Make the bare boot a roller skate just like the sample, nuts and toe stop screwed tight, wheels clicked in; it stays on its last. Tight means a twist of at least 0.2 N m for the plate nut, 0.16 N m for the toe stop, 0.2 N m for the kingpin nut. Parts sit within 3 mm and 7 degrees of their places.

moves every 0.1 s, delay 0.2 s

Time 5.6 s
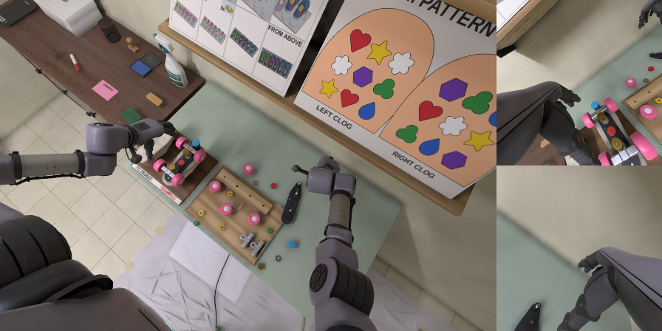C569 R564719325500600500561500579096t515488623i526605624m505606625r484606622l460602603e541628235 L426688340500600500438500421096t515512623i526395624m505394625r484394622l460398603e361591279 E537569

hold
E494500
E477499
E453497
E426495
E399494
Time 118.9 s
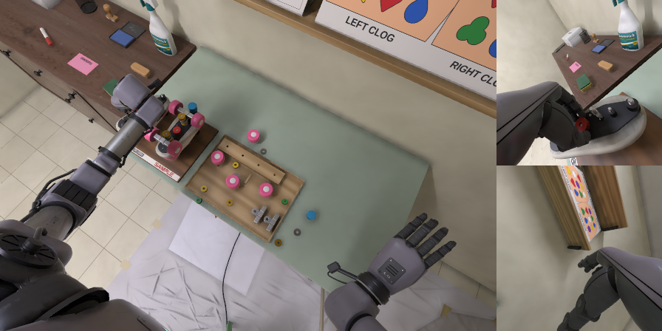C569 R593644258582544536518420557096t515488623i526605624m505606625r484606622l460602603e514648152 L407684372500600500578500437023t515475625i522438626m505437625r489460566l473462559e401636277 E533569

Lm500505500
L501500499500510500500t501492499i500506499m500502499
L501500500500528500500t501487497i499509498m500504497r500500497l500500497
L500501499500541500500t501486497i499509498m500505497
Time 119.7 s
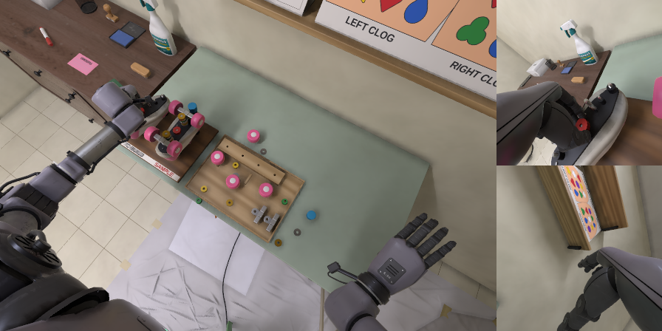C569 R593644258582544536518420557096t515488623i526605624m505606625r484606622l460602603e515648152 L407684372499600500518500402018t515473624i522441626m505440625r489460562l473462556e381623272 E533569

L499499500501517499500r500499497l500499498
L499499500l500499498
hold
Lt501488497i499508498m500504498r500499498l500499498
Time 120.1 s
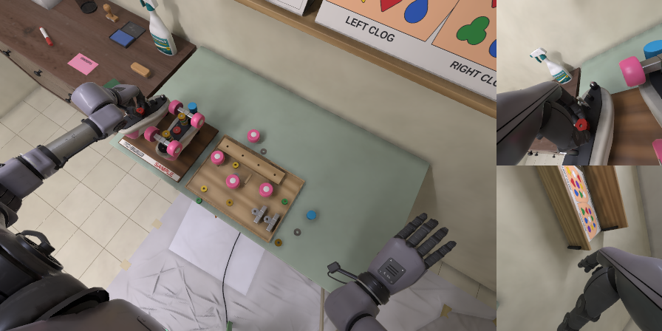C569 R594644258582544536518420557096t515488623i526605624m505606625r484606622l460602603e515648152 L407684372500600501485501401018t515473624i522441626m505440625r488459558l473461553e375615273 E533569

L499499501500499500500t500494499i500504499m500502499r500500499l500500499
L499498500t500499500i500501500m500501500r500500501l500500501
L499497500500495500500t500501500i500500499m500499500
L499496500500489500500i500499500
L500498501499476500500m500499500
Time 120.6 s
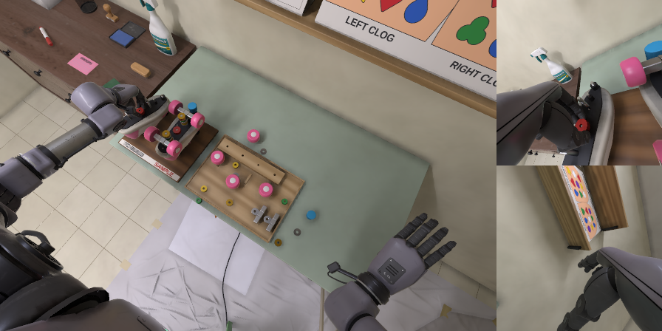C569 R594644258582544536518420557096t515488623i526605624m505606625r484606622l460602603e514648152 L407684372500600501487501401021t515475625i522440626m505439625r488459558l473461553e374615273 E533569

L500501501499458500500t500500499i500499500m500499500
L500503501500445501500t500504500i501495500m500495500
L500504500500441501500t501505500i501489499m500492500r500501503l500501503
L502503500500454501500t501505500i501491499r500501505l500501504
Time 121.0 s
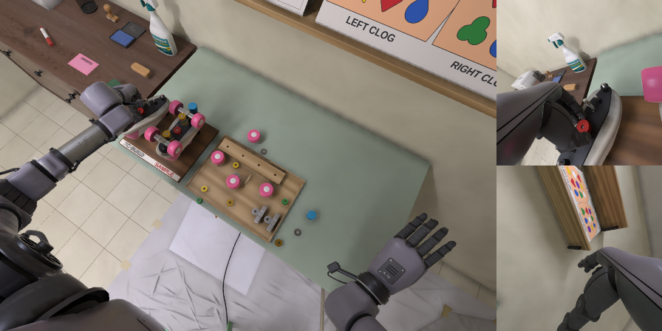C569 R593644258582544536518420557096t515488623i526605624m505606625r484606622l460602603e514648152 L406683372500600500534500406024t514477624i522439626m505438625r488459559l473461553e387628273 E533569

L502501500500478501500t500501500r500501506l500501504
Lt500498500i500499500l500501503
Lt500496500
Lr500500501
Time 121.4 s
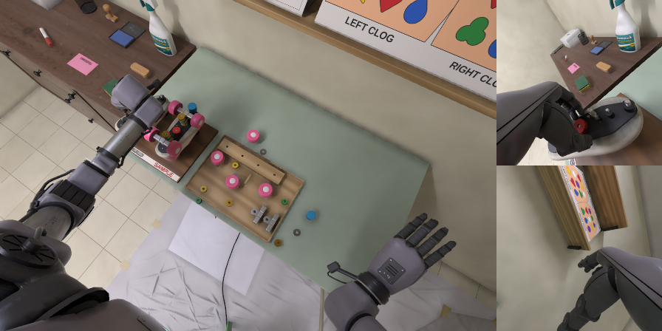C569 R593644258582544536518420557096t515488623i526605624m505606625r484606622l460602603e514648152 L407684372500600501577500437037t515481624i523429625m505430625r489460564l473462557e401636277 E533569

L500500500t500498500l500500501
L498500498
L497500498
hold
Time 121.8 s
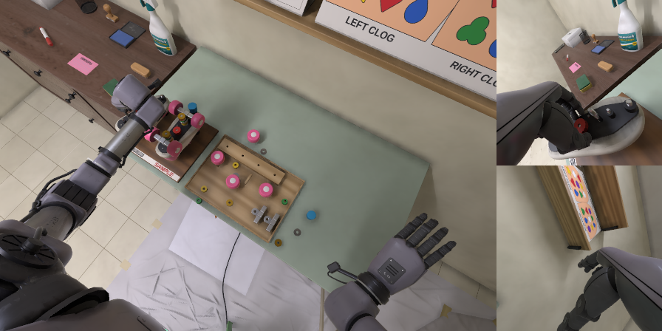C569 R594644258582544536518420557096t515488623i526605624m505606625r484606622l460602603e514648152 L407684372500600500577500437033t515477624i523429625m505430625r489460566l473463559e400636277 E533569

hold
hold
Lt500497500i500503500m500504500
Lt500495500i500504500m500505500
Li500505500m500505500
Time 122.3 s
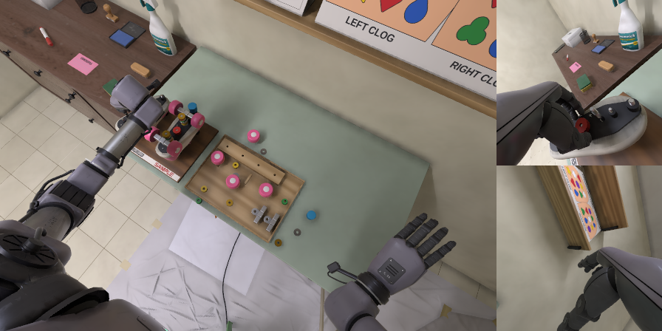C569 R594644258582544536518420557096t515488623i526605624m505606625r484606622l460602603e514648152 L406684372500600500577500437033t515477624i523429625m505430625r489460566l473463559e400635277 E533569

Lt500499500i500505500m500505500
Lt500501500i500505500m500505500
Li500505500m500505500
Li500505500m500501500
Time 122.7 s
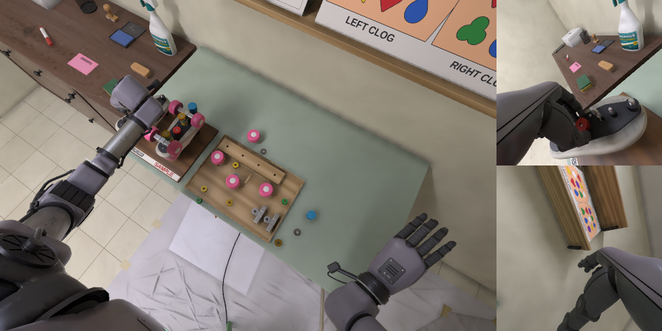C569 R594644258582544536518420557096t515488623i526605624m505606625r484606622l460602603e514648152 L406684372500600500577500437024t515474625i522435625m505436625r489460566l473463559e400636277 E533569

Li500503500
L501500499500510500500t500492498i500502499m500504498
L501500500500529500500t501486497i500505498m500507497r500500497l500500498
L501500500500542500500t501486497i500506498
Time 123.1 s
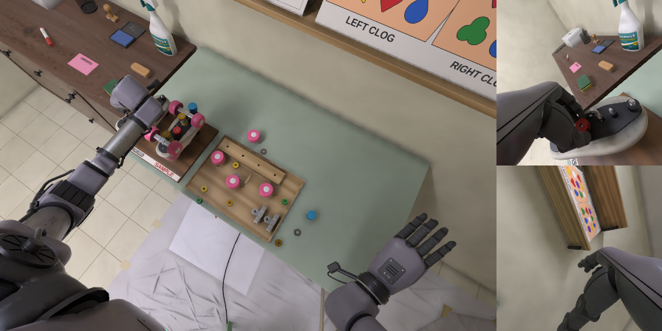C569 R594644259582544536518420557096t515488623i526605624m505606625r484606622l460602603e515648152 L406684372500600500573500432022t515475624i522438626m505438626r489460566l473463559e398635276 E533569

L501499500500546500500t500486497i499507498m500508497r500500497l500500497
L501499500500546499500t500485496r500500497
L500499500500546499500t500484495i499508497m500509496l500500498
L500499500500534499500r500500497l500500498
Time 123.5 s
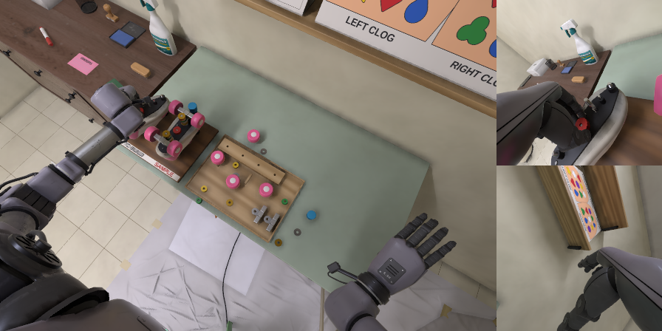C569 R594644258582544536518420557096t515488623i526605624m505606625r484606622l460602603e515648152 L407684372499600500516500401019t516473624i522439625m505439625r489460562l473463556e380622272 E533569

L500499500500516499500r500499497l500500498
hold
Lt499490498i500505499m500506498r500499498l500499498
Lr500499498l500499498
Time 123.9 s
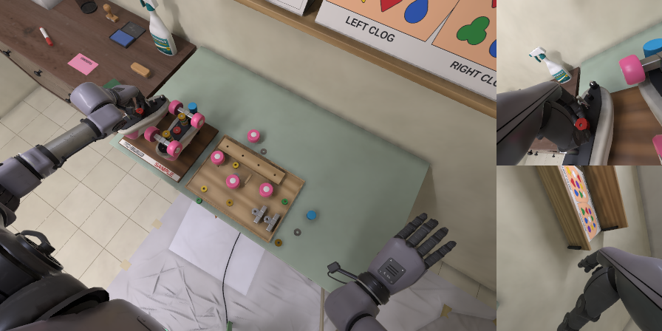C569 R594644258582544536518420557096t515488623i526605624m505606625r484606622l460602603e515648152 L407684372500600500485500401018t516472624i522439625m505439625r488459558l473463554e374615274 E533569

L500498501t499495499i500502499m500503499r500500499l500500499
L500498501500499500500t500499500i500500499m500500499r500500501l500501501
L500497501500495500500t500500499m500499500
L499496501500489500500i500499500
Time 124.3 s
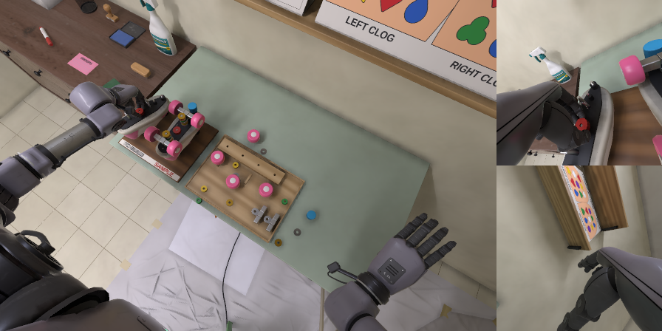C569 R594644258582544536518420557096t515488623i526605624m505606625r484606622l460602603e514648152 L407684372500600500485500401020t516474624i522439625m505438626r488459557l473462553e374615274 E533569

L499497500500480500500t500500499m500499500
L500499500500469501500i500498500m500499500
L501502500500463501500t500504500i501495500m500495500l500500501
L501503501500461500500t500505501i501493501m500493500r500501504l500500503
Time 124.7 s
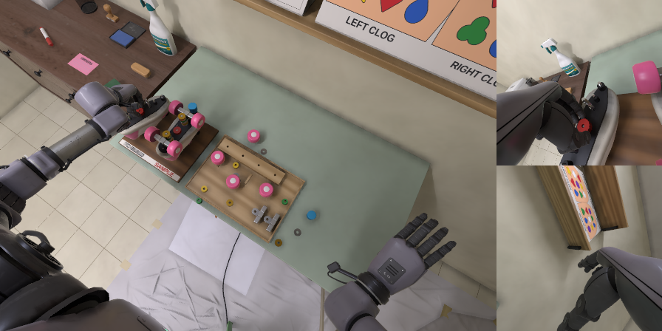C569 R593644258582544536518420557096t515488623i526605624m505606625r484606622l460602603e514648152 L406683372500600500515500401023t516475624i522437625m505437625r488459558l473463554e378620273 E533569

L500503501500461500500t500505501r500501505l500500504
L499503500500460501500t500501500i500497500r500501506l500500504
L500502499500470501500t500498500r500500504
L501501499499486501500t500497500i500499500
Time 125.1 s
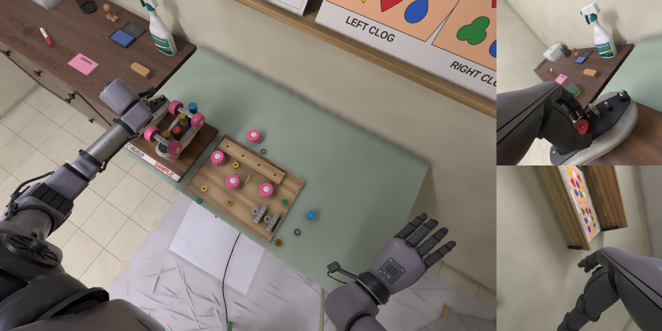C569 R593644258582544536518420557096t515488623i526605624m505606625r484606622l460602603e514648152 L406684372500600500569500427035t515480624i522430626m505430625r489460563l473463558e396634276 E533569

hold
L500501500r500500501
hold
L500500500t499496500i500504500m500504500l500500501
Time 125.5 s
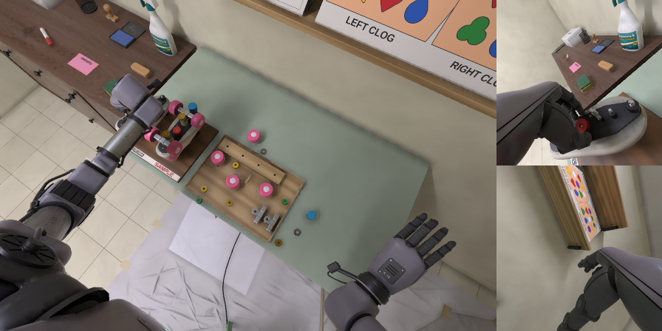C569 R593644258582544536518420557096t515488623i526605624m505606625r484606622l460602603e514648152 L406684372500600500577500436033t516477624i523429626m505430625r489460565l473463559e400636277 E533569

Lt499495500i499506500m500505500
L500500499500511500500t500495500m500505500
L500500499501529500500t500500499i499506500m500505500
L499500500501542500500t500501500i499506500m500505500
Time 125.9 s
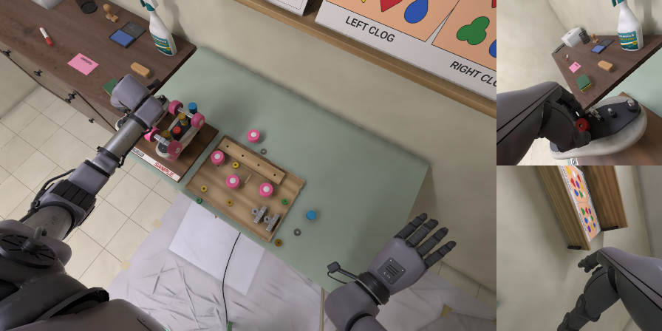C569 R594644259582544536518420557096t515488623i526605624m505606625r484606622l460602603e515648152 L407684372500600500573500432024t515474625i522435626m505435625r489460566l473463560e398635276 E533569

L500500500500546499500i499506500m500505500
L501499500500547499500i499506500m500506500
L503500499500546499500m500506500
L502500499500534499500i500502499m500506500
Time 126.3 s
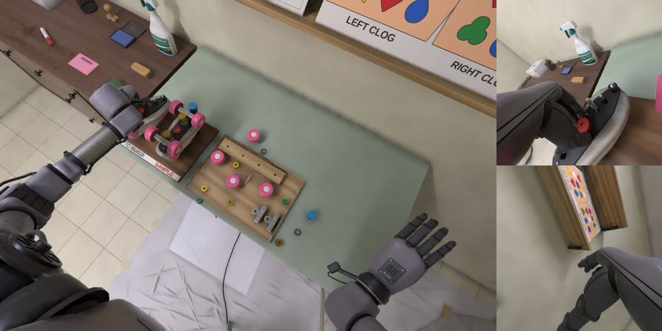C569 R593644259582544536518420557096t515488623i526605624m505606625r484606622l460602603e515648152 L406684372499600500515500401021t515476625i522439626m505441626r489460566l473463560e380622272 E533569

L501500499500516499500t501493499i499506498m500502499
L501500499t501487497i499510497m500504497r500500498l500500498
Lt501481495i499513496m500506496r500500497l500500497
Lt502480495m500508496
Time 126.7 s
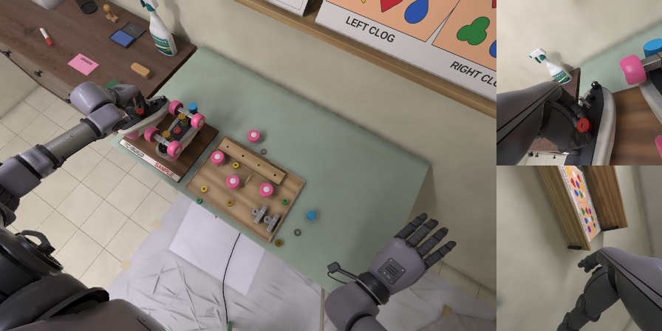C569 R594644258582544536518420557096t515488623i526605624m505606625r484606622l460602603e515648152 L406684372499600500484500401019t515475625i522440626m505443626r489460566l473463559e374615274 E533569

Lt501491498i499507498m500504498r500500499l500500499
L501499499500499499500t501501500i500499500m500500501r500500502l500500502
L501498499500495500500m500499500
L500497500500489500500t501502500i500499500m500499500
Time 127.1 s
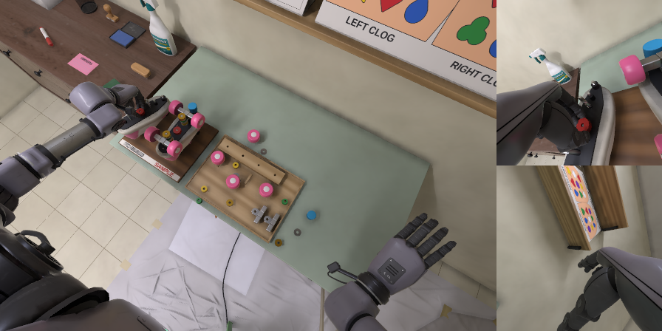C569 R593644258582544536518420557096t515488623i526605624m505606625r484606622l460602603e515648152 L407684372500600500484500401019t514475625i522439627m505442626r489460564l473463558e374614274 E533569

L500498500500475500500
L500501501500457500500t500502500i500499499m500499499
L500503501500445500500t500505500i500495499m500495499
L500503501500441500500t500507499i501491499m500489499
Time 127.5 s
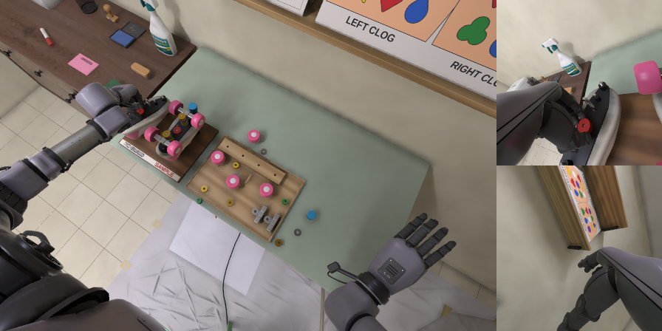C569 R593644258582544536518420557096t515488623i526605624m505606625r484606622l460602603e514648152 L406683372500600500522500402023t515477625i522438627m505441626r489460565l473463559e380623272 E533569

L501502500500454501500t500504500m500489500r500500501
L502501500500478501500t501500500m500493500
L500501499499494501500t500497500i500499500m500498500
Lt500496500
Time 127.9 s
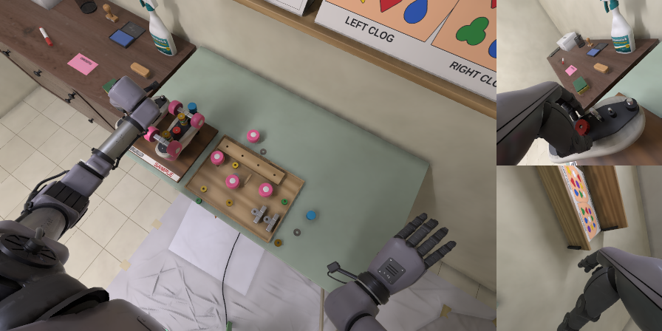C569 R594644259582544536518420557096t515488623i526605624m505606625r484606622l460602603e514648152 L406684372501600501576500434038t515482624i523429626m505429625r489460566l473463559e399635277 E533569

Lt500497500
Lt500496500i500504500m500503500
Lt500495500i499506500m500505500
L500500499500510500500t500495500
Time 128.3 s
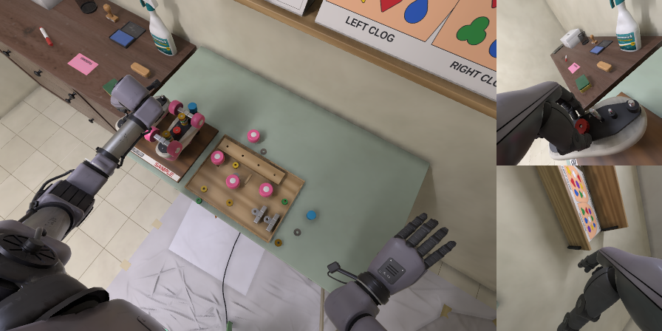C569 R594644258582544536518420557096t515488623i526605624m505606625r484606622l460602603e514648152 L406684372500600500576500435033t515478624i523430626m505430625r489460566l473463559e400635277 E533569

L500500499500529500500t500501500i499506500m500505500
L499500500500541500500t500501500i499506500m500505500
L500500500500546500500i499506500m500505500
L502500500500547499500i499506500m500505500
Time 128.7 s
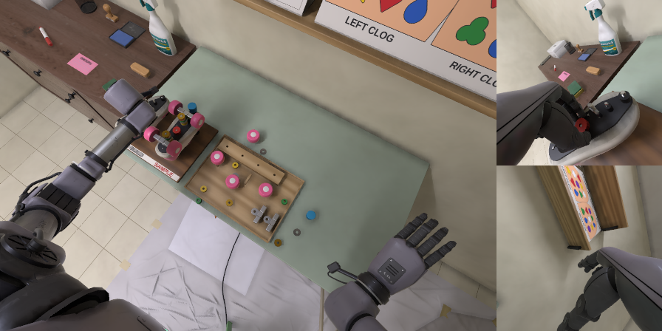C569 R593644258582544536518420557096t515488623i526605624m505606625r484606622l460602603e515648152 L406684372499600500548500412025t515477624i522438626m505436625r489460566l473463559e389630273 E533569

L503500499500546499500i500502499m500505500
L504500499500534499500m500505500
L501500499500517499500m500505500
Lt500494499i499506499m500501499
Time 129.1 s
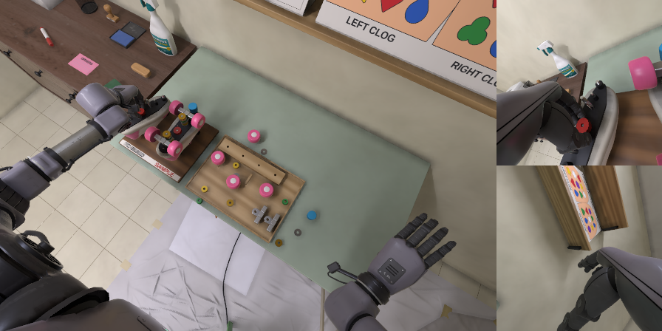C569 R594644258582544536518420557096t515488623i526605624m505606625r484606622l460602603e515648152 L407684372499600500487500401022t515477624i522439626m505442626r489460566l473463559e375616273 E533569

Lt501488497i499509498m500504497r500500497l500499498
Lt501482496i499512497m500507496l500500497
Lt501492498i500506498m500504498r500500499l500500499
L501499499500498500500t500502501i500499500m500500501r500500502l500501502
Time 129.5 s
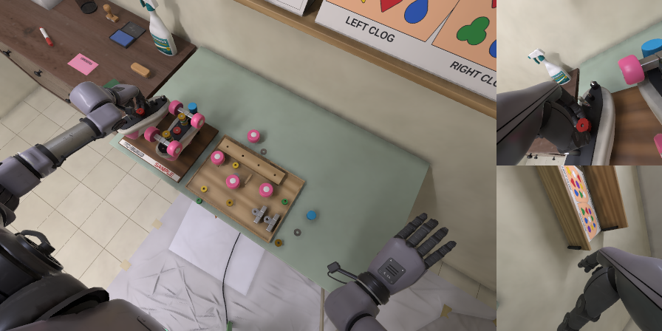C569 R593644258582544536518420557096t515488623i526605624m505606625r484606622l460602603e515648152 L407684372499600500483500402018t515474624i522440626m505443625r489460564l473462557e374615274 E533569

L501497499500494500500m500499501
L500497500500489500500t500503500i500499499
L500498500500480500500i500499500m500500499
L500500500500470500500t500502500i500498500m500499500
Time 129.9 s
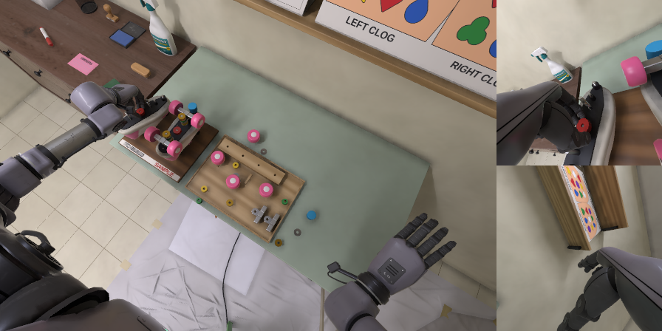C569 R593644258582544536518420557096t515488623i526605624m505606625r484606622l460602603e515648152 L407683372499600500492500400023t515477625i522438626m505441626r489460566l473463559e375616273 E533569

L500501500500463500500t500505500i500495500m500495499
L500502501500460500500i501492499m500490499
L500502501500459500500t500502500m500488499
L500503500500460501500t500499500m500493500
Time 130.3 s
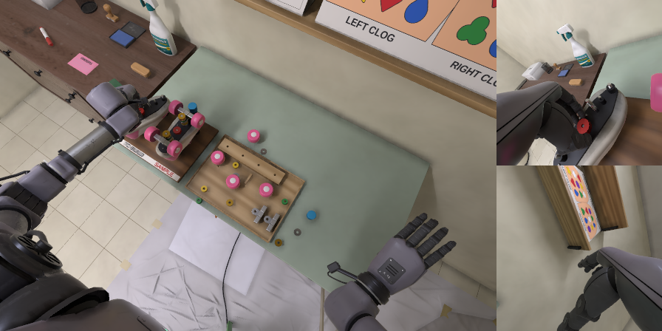C569 R593644258582544536518420557096t515488623i526605624m505606625r484606622l460602603e514648152 L406683372500600500542500409032t515481624i522433626m505436625r489460566l473463559e386628273 E533569

L500502500500470501500t500497500i500499500m500498500l500499500
L501501500500485501500t500497500
L500500500499496501500t500497500m500501500
hold
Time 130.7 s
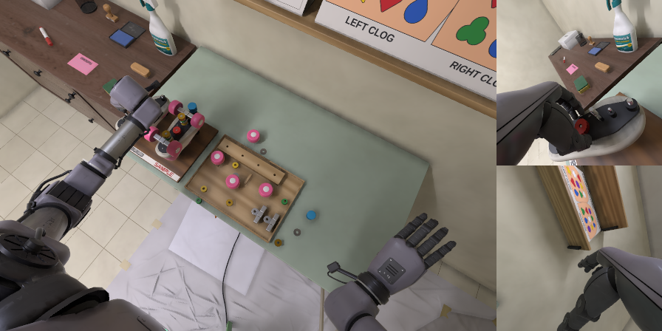C569 R594644259582544536518420557096t515488623i526605624m505606625r484606622l460602603e514648152 L407684372500600500576500435035t515479624i523429625m505429625r489460566l473462559e400635277 E533569

hold
L499500499t500497500i500503500m500503500
L498500499500503500500t500495500i500504500m500505500
L499500499500519500500t500495500i500504500m500505500
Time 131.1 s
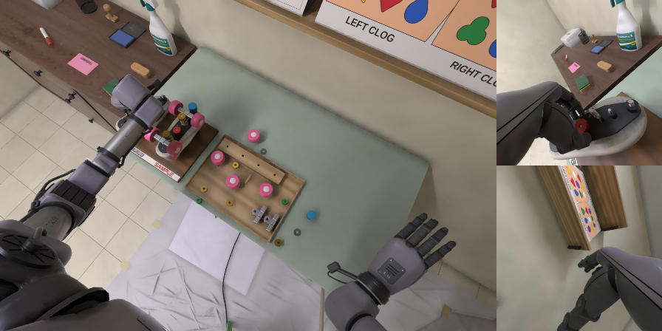C569 R594644258582544536518420557096t515488623i526605624m505606625r484606622l460602603e514648152 L407684372500600500576500436032t515477624i523430625m505430625r489460566l473462559e400636277 E533569

L500500500500537500500t500500499i500504500m500505500
L499500500501545500500t500501500i500504500m500505500
L500500500501546500500i500504500m500505500
L501499500500546499500i500505500m500505500
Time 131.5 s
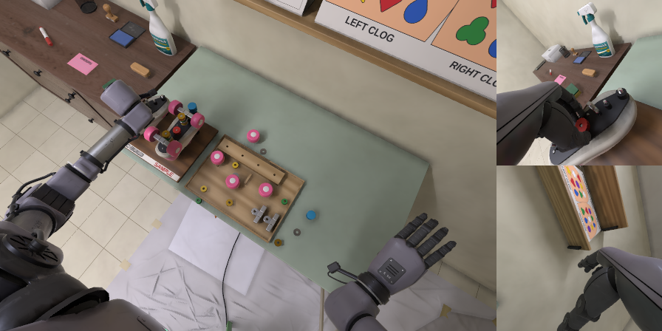C569 R593644258582544536518420557096t515488623i526605624m505606625r484606622l460602603e515648152 L406684372499600500540500408025t515476624i522435625m505437625r489460566l473462559e386628273 E533569

L503499500500543498500m500505500
L506500499500527498500i499508499m500505500
Li499510499m500505500
Lm500505500
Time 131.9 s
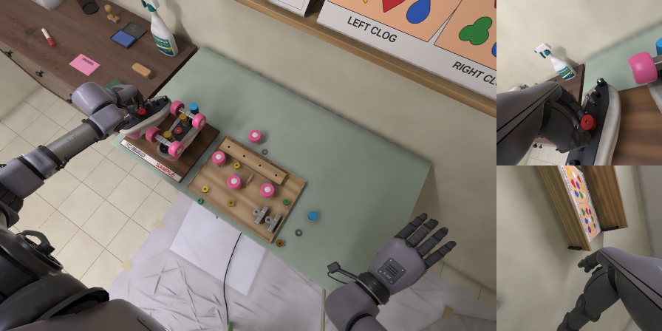C569 R594641258582545537518420557096t515488623i526605624m505606625r484606622l460602603e517645151 L405681371498600500485500401023t515476625i522434627m505443625r489460566l473462559e376611272 E533569

Li500503499m500505500
Lt500491499i500505498m500504498
L501501498t500493499i500503499m500502498r500500499
L501500498500499500500t500499500i500501500m500500499r500500499
